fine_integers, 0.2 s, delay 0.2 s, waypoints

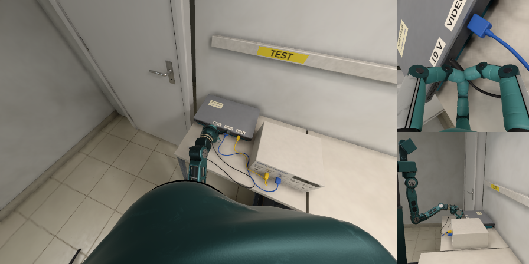R 492 -236 838, 51 -46 -72, -54 48 -69, 1, tips 0 -5 133, 9 5 137, -9 5 137. Base. Head -17 55. Camera 99 -21 1467, 55 -17 -82, -30 -96 0
49178,-23612,83813,-10842,24336,-9771,121,0,-543,13340,917,530,13695,-926,535,13672,0,0,0,-3004,9601

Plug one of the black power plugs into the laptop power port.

49325,-23917,83881,-10874,24178,-9826,0,0,-207,13166,-176,-166,12798,166,-61,12839,1,0,3,-2974,9585
